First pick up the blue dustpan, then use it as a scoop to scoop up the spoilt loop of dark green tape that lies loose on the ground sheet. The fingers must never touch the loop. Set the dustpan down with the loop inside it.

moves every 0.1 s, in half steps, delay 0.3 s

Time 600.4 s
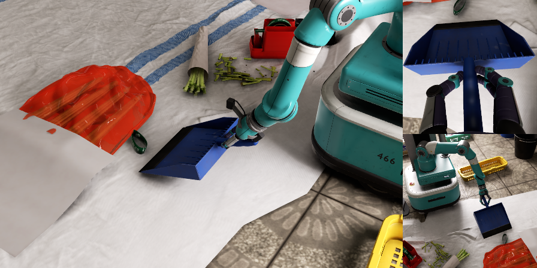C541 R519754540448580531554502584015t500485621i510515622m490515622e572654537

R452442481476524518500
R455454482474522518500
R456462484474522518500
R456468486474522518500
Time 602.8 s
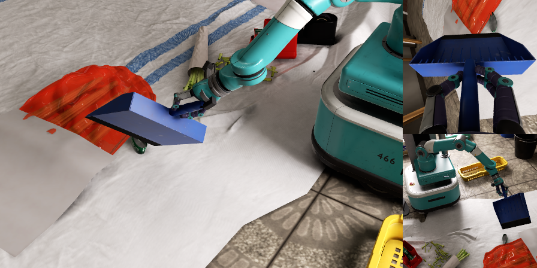C541 R488720529430569517571565526016t500485621i510515622m490515622e572642542

R454504535
R452502535
R461508529
R477520513
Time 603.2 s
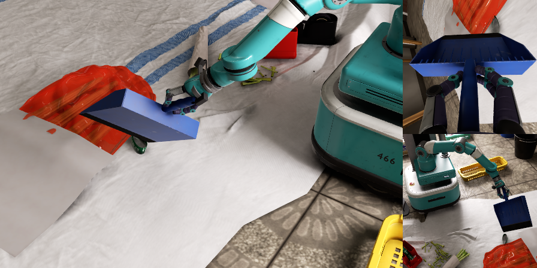C541 R483721533430569517571565526016t500485621i510515622m490515622e570645545

R489528503
R493530498
R498526492
R502514480
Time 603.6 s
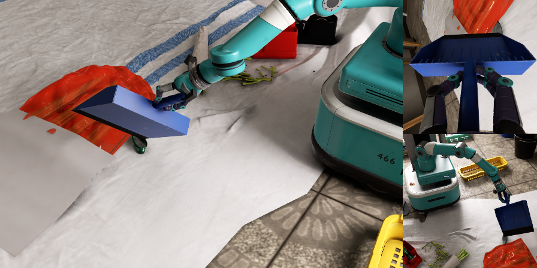C541 R476723539430569518571565526016t500485621i510515622m490515622e568651549

R505504474
R506502471
R508502470
R508502470
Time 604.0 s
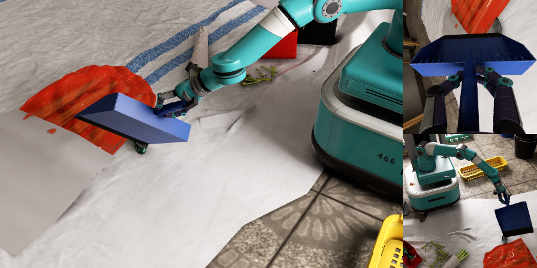C541 R477727537430569518571565526016t500485621i510515622m490515622e567655548

R512502465502502499500
R520504454
R529502466502502499500
R537502497
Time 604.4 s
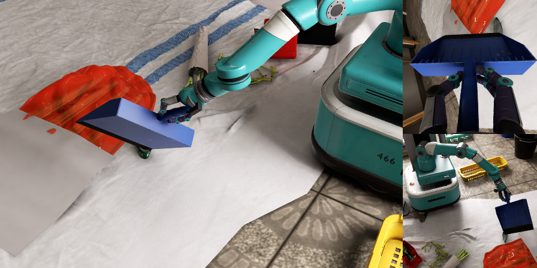C541 R479727532430569518571565526016t500485621i510515622m490515622e569654544

R539502526502502499500
R535502546
R523502556502502499500
R514502560
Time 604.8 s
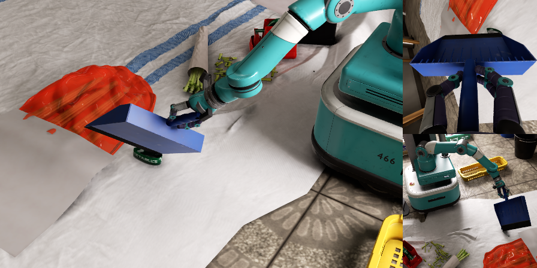C541 R487727528431570519572565526016t500485621i510515622m490515622e571651540

R506502563502502499500
R503502564
R498502563502502499500
R498504563
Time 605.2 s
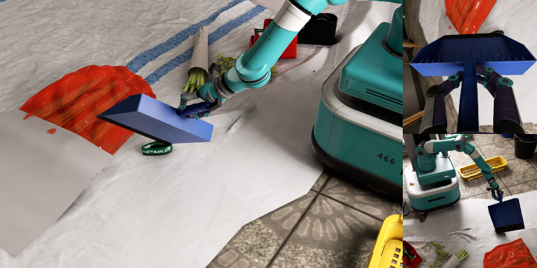C541 R492727539431570520573564525016t500485621i510515622m490514622e571642545

R498486549502502501500
R497458526
R506458505508496498500m500478490
R524490497516484491500
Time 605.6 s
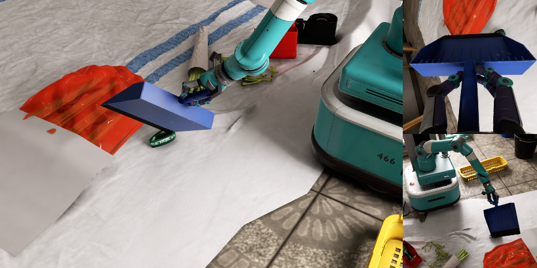C541 R493727552432570521573563525016t500485621i510515622m490515622e569639552

R538520493523476487500
R541528492525474486500
R541530492527472486500
R542530494526472484500
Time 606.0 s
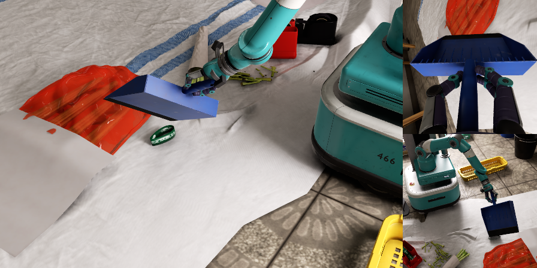C541 R495722554433571522574560532016t500485621i510515622m490514622e571632554

R542530494524474484500
R542530494525474486500
R542530494527472486500
R542528494526472484500
